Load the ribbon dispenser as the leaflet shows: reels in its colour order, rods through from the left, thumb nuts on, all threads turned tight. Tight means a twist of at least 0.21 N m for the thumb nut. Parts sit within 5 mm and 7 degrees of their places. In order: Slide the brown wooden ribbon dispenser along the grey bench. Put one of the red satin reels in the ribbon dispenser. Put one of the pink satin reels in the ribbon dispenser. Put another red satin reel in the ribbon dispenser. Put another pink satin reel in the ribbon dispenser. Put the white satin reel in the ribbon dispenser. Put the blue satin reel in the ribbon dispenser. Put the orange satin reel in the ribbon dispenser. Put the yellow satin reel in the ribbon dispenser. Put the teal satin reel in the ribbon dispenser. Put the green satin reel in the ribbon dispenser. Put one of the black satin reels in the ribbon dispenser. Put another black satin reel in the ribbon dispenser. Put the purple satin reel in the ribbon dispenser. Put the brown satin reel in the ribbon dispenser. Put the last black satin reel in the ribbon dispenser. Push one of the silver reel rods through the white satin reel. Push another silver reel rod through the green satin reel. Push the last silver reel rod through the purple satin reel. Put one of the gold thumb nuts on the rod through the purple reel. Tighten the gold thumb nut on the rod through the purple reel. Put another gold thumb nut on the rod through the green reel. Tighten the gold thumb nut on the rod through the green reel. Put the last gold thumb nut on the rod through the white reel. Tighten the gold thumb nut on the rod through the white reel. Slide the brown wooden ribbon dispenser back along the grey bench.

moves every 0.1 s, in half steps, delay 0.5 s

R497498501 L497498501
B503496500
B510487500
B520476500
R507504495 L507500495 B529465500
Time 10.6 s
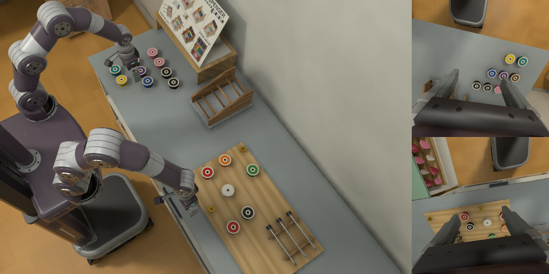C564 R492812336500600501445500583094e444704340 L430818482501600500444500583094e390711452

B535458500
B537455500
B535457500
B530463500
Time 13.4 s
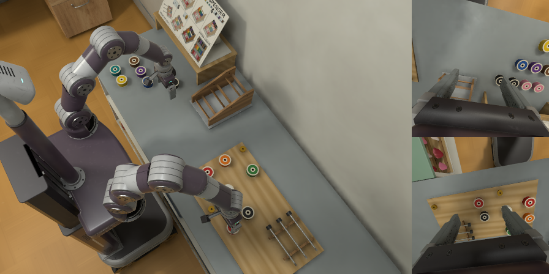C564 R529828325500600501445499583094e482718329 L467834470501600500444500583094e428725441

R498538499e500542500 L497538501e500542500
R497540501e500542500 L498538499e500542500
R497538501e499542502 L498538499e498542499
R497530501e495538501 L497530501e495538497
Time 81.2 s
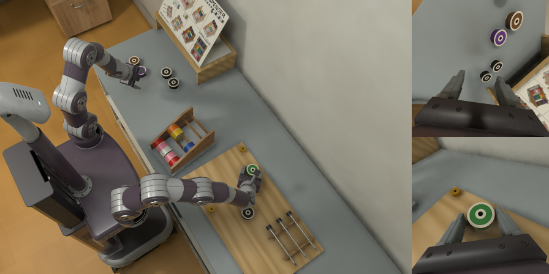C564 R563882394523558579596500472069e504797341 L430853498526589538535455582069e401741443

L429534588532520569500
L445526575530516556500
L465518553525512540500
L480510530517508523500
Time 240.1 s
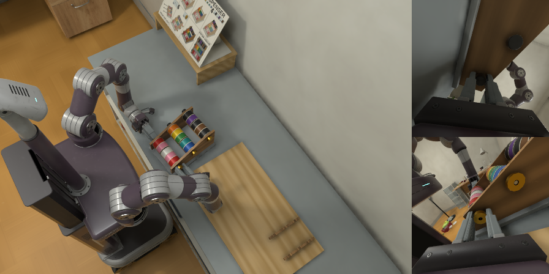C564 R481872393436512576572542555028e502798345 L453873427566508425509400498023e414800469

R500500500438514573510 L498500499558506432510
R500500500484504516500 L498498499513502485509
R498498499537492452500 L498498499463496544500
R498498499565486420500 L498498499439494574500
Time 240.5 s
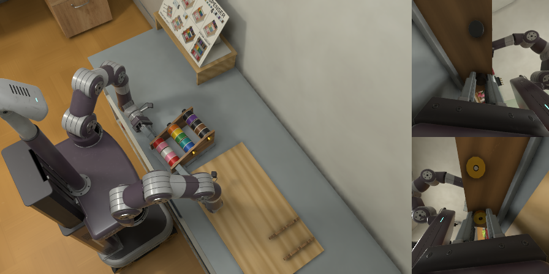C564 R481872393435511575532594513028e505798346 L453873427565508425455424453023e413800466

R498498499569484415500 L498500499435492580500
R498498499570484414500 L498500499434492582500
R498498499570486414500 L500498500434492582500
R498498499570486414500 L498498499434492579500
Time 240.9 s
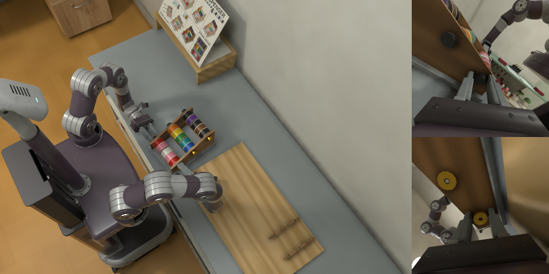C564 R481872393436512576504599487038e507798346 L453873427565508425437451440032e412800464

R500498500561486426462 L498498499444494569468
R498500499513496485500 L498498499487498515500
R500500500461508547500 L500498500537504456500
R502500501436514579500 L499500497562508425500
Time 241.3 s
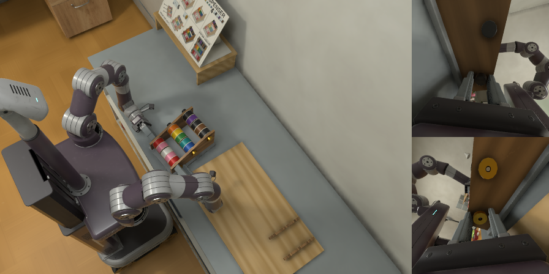C564 R481872393436513576558572537038e504798345 L453873427565508425482405474032e413800467

R502500501428518585500 L499500497567508419500
R502500501427518587500 L498500499567508419500
R499500502428518585500 L498500499567508419500
R499500502428518585500 L500500500567508419500
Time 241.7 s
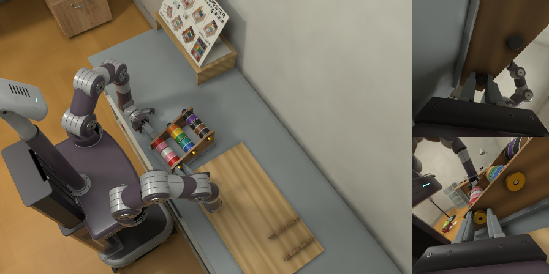C564 R480872393436512576572542555030e502798345 L453873427566507425509400498023e414800469

R500500500431516580500 L498500499562506425500
R500500500455510550500 L499498497540504451500
R500498500482504520500
hold
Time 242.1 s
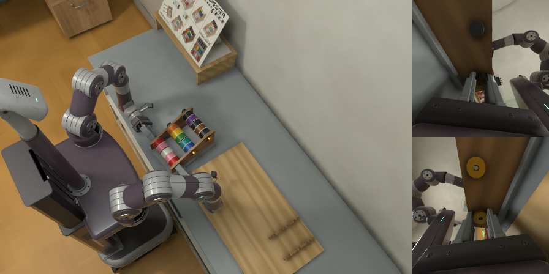C564 R481872393435511575532594514030e505798346 L453873427565508425455424453023e413800467

hold
R500500500529494466510 L498500499474498533510
R500500500556488431508 L498500499449494565509
R498498499568484414500 L498498499436492579500
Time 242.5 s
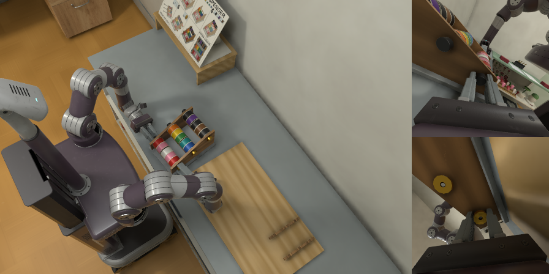C564 R481872393436512576488596474030e507797346 L453873427566508425430470436023e412801464

R498498499570484414500 L498498499435492580500
R498498499570484414500 L498498499434492582500
R500498500569486415500 L500498500435492580500
R498498499569486415500 L498498499434492579500
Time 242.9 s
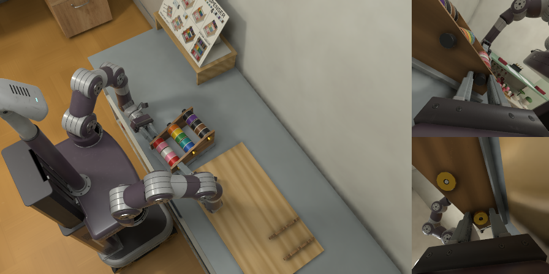C564 R481872393436512576503599487038e507797346 L453873427565508425436452440032e412800464

R498498499561486426462 L498498499442494568468
R498500499514496483500 L498500499487498515500
R502500501461508547500 L500500500537504456500
R502500501434514579500 L500500500563508426500
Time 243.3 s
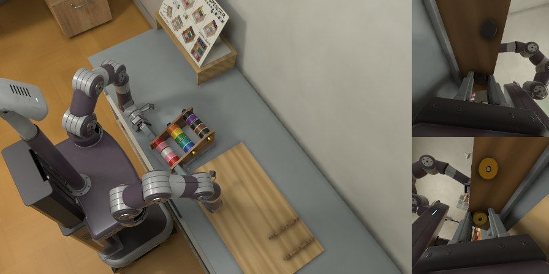C564 R481872393436513576559572537038e504798346 L453873427565508425483405474032e414800467

R502500501427518587500 L500500500569508420500
R501500503428518585500 L498500499567506419500
R499500502428518585500 L498500499567506419500
R500500500429518584500 L498498499566508421500
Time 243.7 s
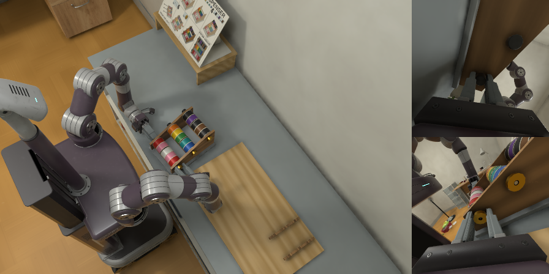C564 R480872393436512576573541555030e502798345 L453873427565507425509400498023e414800469

R500500500438516573510 L499498497556508431510
R500500500485504514508 L499498497512502484509
R498498499536492454500 L498498499464496542500
R498498499564486421500 L498498499438494575500
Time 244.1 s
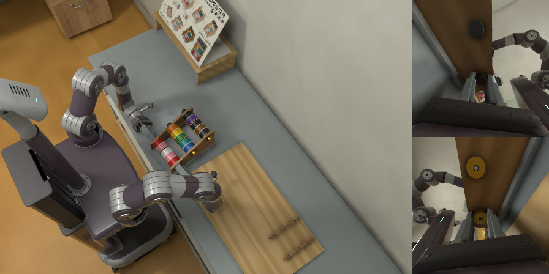C564 R481872393435511575532594514030e505798346 L453873427566508425455424453023e413800467

R498498499570484414500 L498500499434494582500
R498500499570484414500 L498500499434492582500
R498498499569484413500 L498498499435492580500
R498498499569486415500 L498498499435492580500
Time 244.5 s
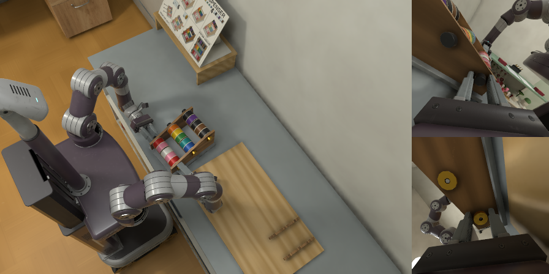C564 R481872394436512576504599488038e507798346 L453873427566508425437452440032e412800465

R498498499561486426462 L498498499443494571468
R498500499513496485500 L498498499487498515500
R500500500462508545500 L500498500535504455500
R502500501434516579500 L500500500562508425500
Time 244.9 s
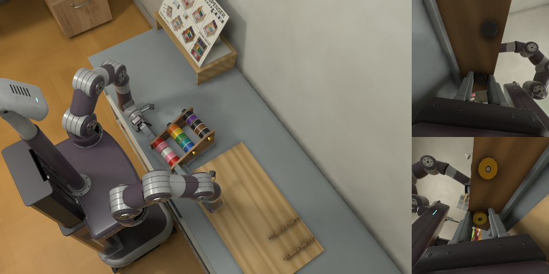C564 R481872394436512576558572537038e504798346 L453873427565508425482405474032e414800468

R502498501428518585500 L498500499567508419500
R502498501428518585500 L499500497567508419500
R502500501427518587500 L498500499567506419500
R500500500428518585500 L498500499566506421500e490502478
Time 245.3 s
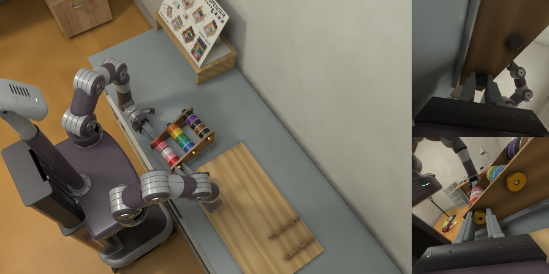C564 R480872393435512575572542555028e503798345 L453873427565508425509400498023e415800469

R500500500437516574510 L498500499559506430510
R500500500486504517500 L498500499513502485509
R500498500539492453500 L498498499463496544500
R500498500565486420500 L498498499438494575500
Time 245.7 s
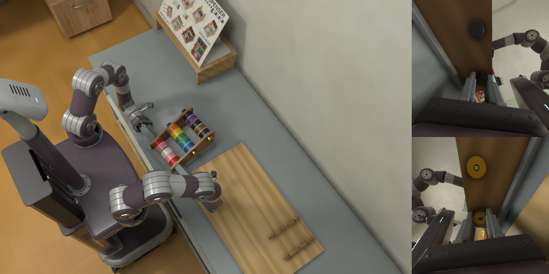C564 R480872393435512575532594513028e505798346 L453873427565508424455424453023e413800467

R498498499569486413500 L498498499434494582500
R498498499569486415500 L498498499434492582500
R498498499570484414500 L498498499435492580500
R498498499570484414500 L498498499434492579500
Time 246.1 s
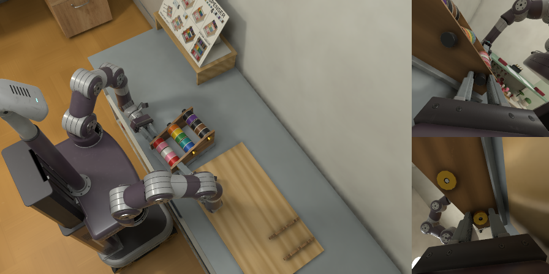C564 R481872394436512576504599488038e507798346 L453873427566508425437452439032e412800464

R498498499561486426462 L499498497441494570468
R498500499513498485500 L500498500488498516500
R498500499461508547500 L498500499537504456500
R502500501434514579500 L498500499564508424500
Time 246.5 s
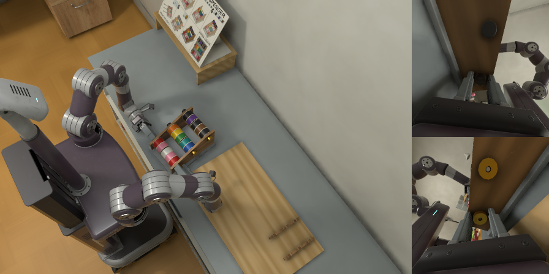C564 R481872394436512576558573537038e504798346 L453873427565508425483405474032e413800467

R502500501428516585500 L498500499567508419500
R500500500428518585500 L498500499567508419500
R500500500428518585500 L498500499566508421500
R500500500428516585500 L498500499567506419500
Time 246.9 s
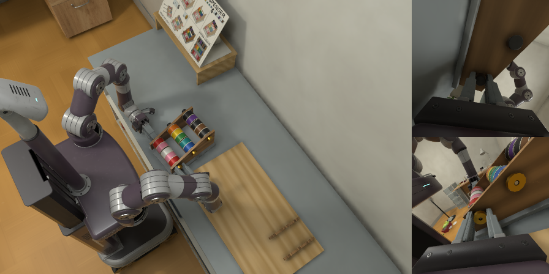C564 R480872393436512576573541555029e503798345 L453873427565508425510400498023e414800469

R498500499434514579500 L498500499562506425500
R498498499458510550500 L498498499540504451500
R498498499483504518500
L498498499502502497500
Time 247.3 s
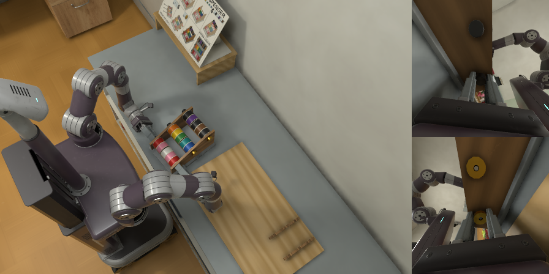C564 R480872394436511576532594513029e505798346 L453873427565508424455424453023e413800466

hold
hold
R500500500530492464510 L499498497474498533510
R500500500557486429500 L499498497446494566509
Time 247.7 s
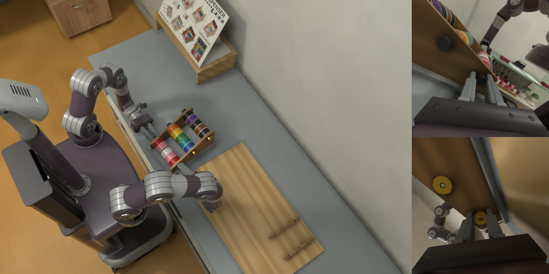C564 R481872394436512576487596474028e507797346 L453873427566508425430470435023e412800464

R498498499568484414500 L498498499435492580500
R497498498569486415500 L497500501435492580500
R497498498569484415500 L498500499435492580500
R498498499569484415500 L498498499435492580500
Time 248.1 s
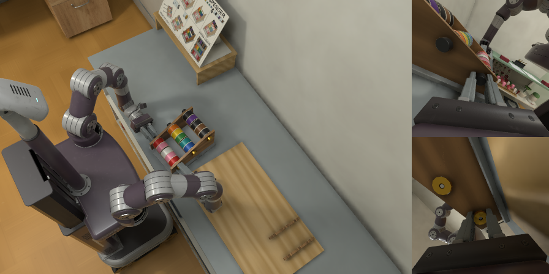C564 R481872394436512576489596475028e507797346 L453873427565508425430468436023e412801464

R500498500570484414500 L500498500434492579500
R500498500561486426462 L500498500442494568468
R498498499513498485500 L498498499488500516500
R502500501462510545500 L498498499537504456500
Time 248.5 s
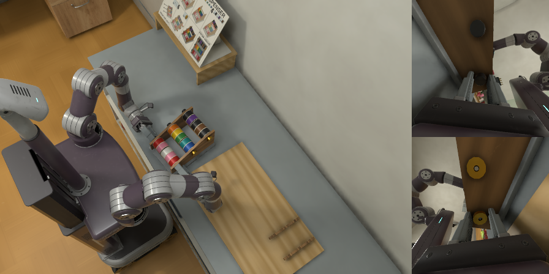C564 R480872394436512576547585526038e505798346 L453873427565508425469412463032e413800466

R502500501435516578500 L498500499562506425500
R502500501428516585500 L498500499567508419500
R500500500428518585500 L498500499567508419500
R500500500428518585500 L498500499566508421500
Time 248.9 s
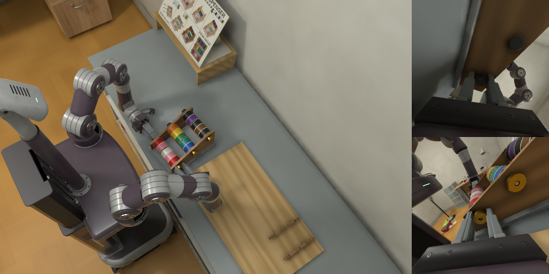C564 R480872393436512575575531559029e503798346 L453873427565507424517402505024e414800469

R500500500428516585500 L498500499566508421500
R498500499439514574510 L498500499559506430510
R498500499487504515509 L498500499513502485509
R498498499537492452500 L498498499463496544500
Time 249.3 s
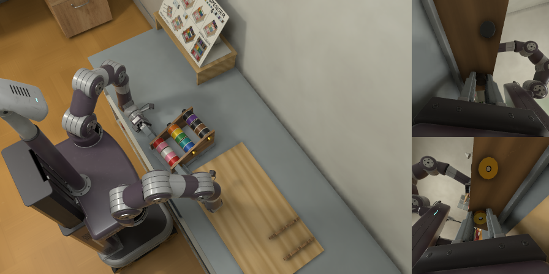C564 R480872394435512575545585526029e505798346 L453873427565508425467413463023e413800467

R499498502565486420500 L499498497438494575500
R498498499570484414500 L500498500434492582500
R497498498570484414500 L498498499434492582500
R498498499570484414500 L498498499434492579500
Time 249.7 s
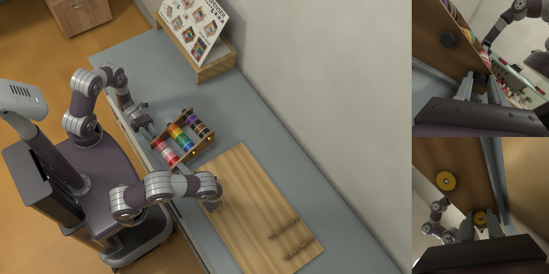C564 R480872394436512576494598480038e507798346 L453873427566508425433462437033e412800464

R498500499570484414500 L498498499434492579500
R498500499562486425462 L498498499443494571468
R498498499514498483500 L498498499488498516500
R502498501462510545500 L498500499537504456500
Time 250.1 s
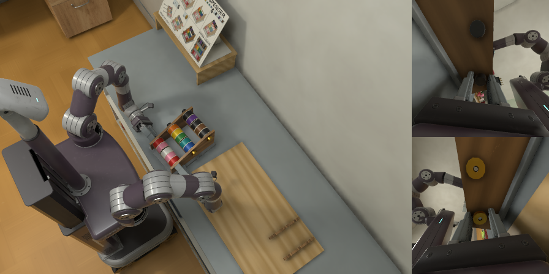C564 R481872394436512576546585525038e505798346 L454873427565508425469412463032e413800466

R502500501434514579500 L498500499562508425500
R502500501427516587500 L498500499567508419500
R502500501427518587500 L498500499567508419500
R502500501428520585500 L498500499567508419500
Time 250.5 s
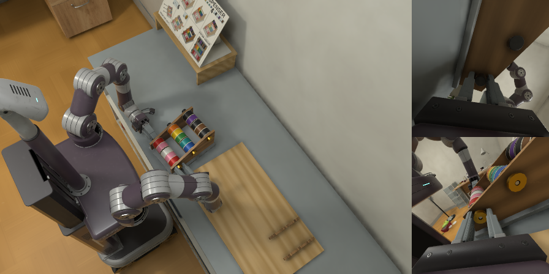C564 R480872394436512576575531559029e503798346 L453873427565508424518402505024e414800469

R501500503426518584500 L498500499566508421500
R499500502435514573510 L498500499559506430510
R500500500484504516508 L498498499513502485509
R499498502536494454500 L500498500463496544500
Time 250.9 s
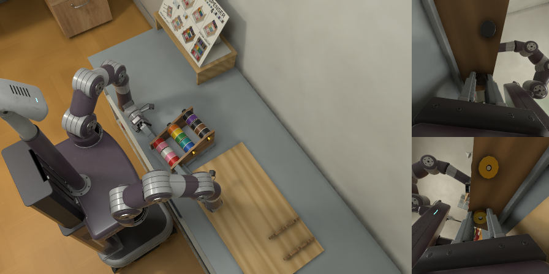C564 R480872394435511575545585526030e505798346 L453873427565508425467413463023e414800467

R499498502564488421500 L498498499438494575500
R496498500569484415500 L498498499433492581500
R496498500570484414500 L498498499434492582500
R496498500569486415500 L497498501435492580500
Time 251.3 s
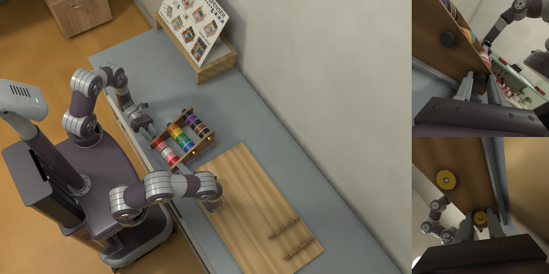C564 R480872394435512575496598481039e507798347 L453873427566508425433462437033e412800464

R498500499569486415500 L498500499435492580500
R497500498560486424463 L498500499444494569468
R498498499513496482500 L498498499487498515500
R502500501461510547500 L498500499537504456500
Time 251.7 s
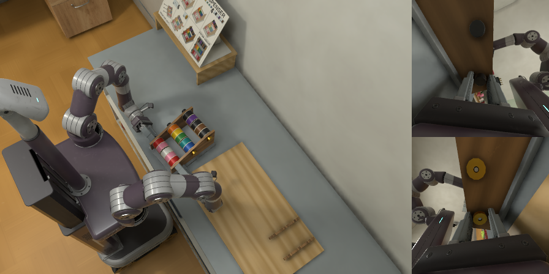C564 R481872394436512576547585526038e505798346 L453873427565508425469412464032e413800467

R502500501435516580500 L498500499562508425500
R502498501429518584500 L498500499567508419500
R501498503428518585500 L498500499567508419500
R501500503428518585500 L498500499567508419500
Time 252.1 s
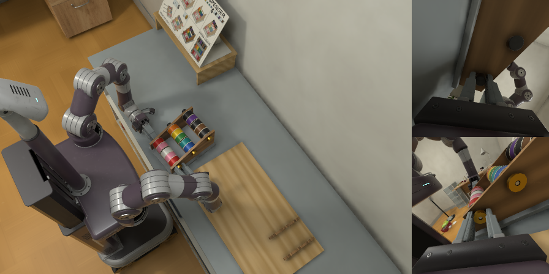C564 R480872394436512576575531559028e503798346 L453873427565508424517402505023e415800469

R499500502428518585500 L497500501567508419500
R499500502432516578500 L497498501562506425500
R499500502455510550500 L498498499539504453500
R499498502482504520500 L498498499514502483500
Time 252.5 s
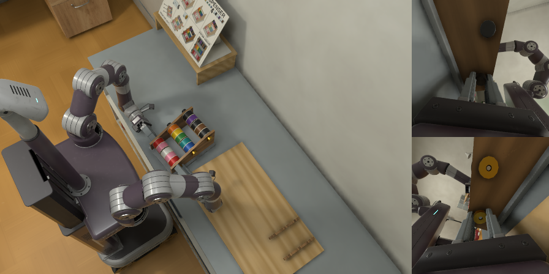C564 R480872394435512575546585526028e505798346 L453873427565508425467413463023e414800467

L498500499502502497500
hold
R499500502
R499500502505500496510 L497498501494500506510
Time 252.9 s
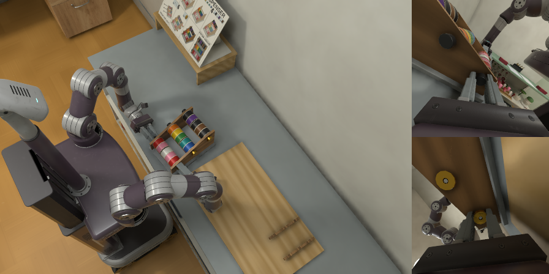C564 R480872394436512576491597477028e507797347 L454873427566508425431467436023e412800464

R499500502529494466500 L497498501474498533509
R497498501554490434500 L498498499450494563500
R496498500566486418500 L498498499437492577500
R494498499569484413500 L498498499434492579500
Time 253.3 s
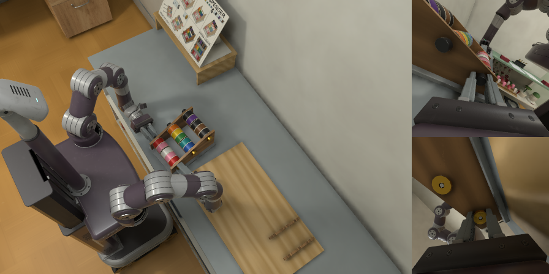C564 R480872394435512575488596474028e507797347 L454873427565508425430471435023e412800464

R494498499570484414500 L498498499434492579500
R496498500569484415500 L498498499435492580500
R497500501569484415500 L498498499435492580500
R497500501562486425462 L498498499443494571468
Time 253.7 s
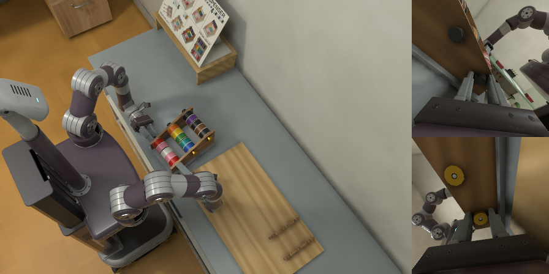C564 R481872394436512576518598500038e507797346 L454873427565508425445436446032e413800465

R498500499514498483500 L498500499487500515500
R498498499462508545500 L498500499537504456500
R502500501434514579500 L500500500564506424500
R502500501428516585500 L500500500568508417500
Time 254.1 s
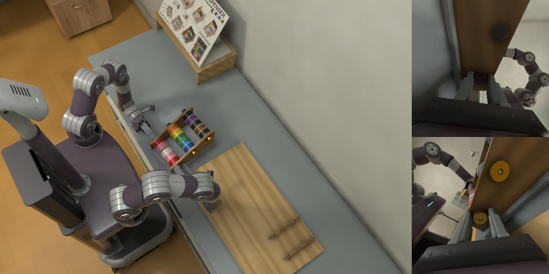C564 R480872394436512576567557547038e504798346 L453873427565508425497401486032e414800468

R499500502426518584500 L498500499567508419500
R499500502426518584500 L498500499567508419500
R499498502426518584500 L498498499566508421500
R499498502437514574510 L498498499561506426510
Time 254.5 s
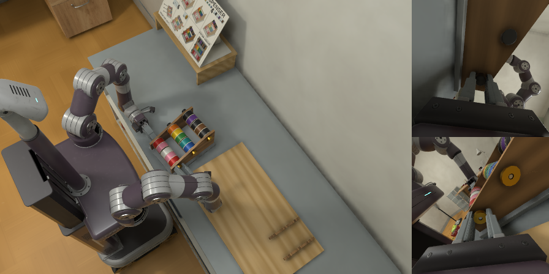C564 R480872394435511575566558548028e503798346 L453873427565508425496401486023e414800469

R499500502484504516500 L498498499527502469508
R499498502536494454500 L498498499489498515500
R496498500564486421500 L497498501468496539500
R496498500570484414500 L497500501462496545500
